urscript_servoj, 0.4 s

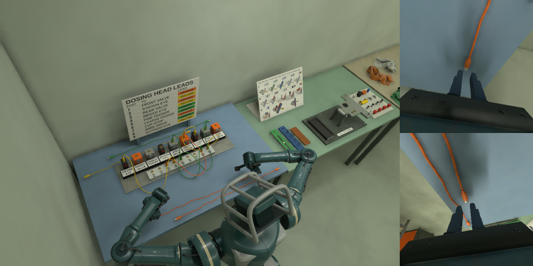R joints 104 62 -106 128 -97 106 -23, 352 -320 53, -1 -42 -91, 100 -5 1, 18. L joints 106 68 -108 124 -102 103 -37, 371 359 53, 2 41 -91, -100 3 -1, 18. Torso joints 308. Base. Camera -211 456 1451, 53 -34 -77, -47 -88 7
servoj([1.8118, 1.0822, -1.8487, 2.2288, -1.6971, 1.8468, -0.4086]) # right
rq_move(213) # right
servoj([1.8513, 1.1822, -1.8923, 2.1725, -1.7764, 1.7998, -0.6399]) # left
rq_move(213) # left
set_torso([0.308])
set_base([0.000, 0.000, 0.0000])

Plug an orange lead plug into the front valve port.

servoj([1.7970, 1.0760, -1.8561, 2.2277, -1.7112, 1.8379, -0.4026]) # right
servoj([1.8392, 1.1784, -1.8971, 2.1677, -1.7866, 1.7887, -0.6354]) # left
